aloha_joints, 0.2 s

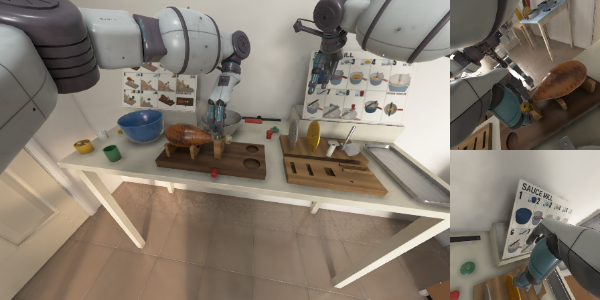R joints 146 45 -94 82 65 -100 81, 889 -369 242, -1 -1 -100, 64 -77 0, 59, tips 21 4 153, 21 112 155, 9 54 93. L joints 146 12 -110 65 137 -115 -142, 760 18 143, 0 0 -100, 97 -24 0, 34, tips 21 -31 153, 34 -85 154, 8 -85 154. Torso joints 279. Base. Head 0 36. Camera 265 0 393, 80 0 -59, 0 -100 0
[2.556, 0.208, -1.921, 1.134, 2.384, -2.007, -2.475, 0.28, 0.021, -0.031, 0.153, 0.034, -0.085, 0.154, 0.008, -0.085, 0.154, 2.557, 0.790, -1.634, 1.433, 1.134, -1.737, 1.406, 0.49, 0.021, 0.004, 0.153, 0.021, 0.112, 0.155, 0.009, 0.054, 0.093, 0.279, 0.000, 0.000, 0.000, -0.001, 0.637]

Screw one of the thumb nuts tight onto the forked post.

[2.555, 0.248, -1.916, 1.130, 2.476, -1.929, -2.256, 0.29, 0.021, -0.031, 0.153, 0.034, -0.085, 0.154, 0.009, -0.086, 0.154, 2.557, 0.788, -1.634, 1.433, 1.134, -1.738, 1.407, 0.49, 0.022, 0.004, 0.153, 0.021, 0.112, 0.155, 0.009, 0.054, 0.092, 0.279, 0.000, 0.000, 0.000, 0.001, 0.637]
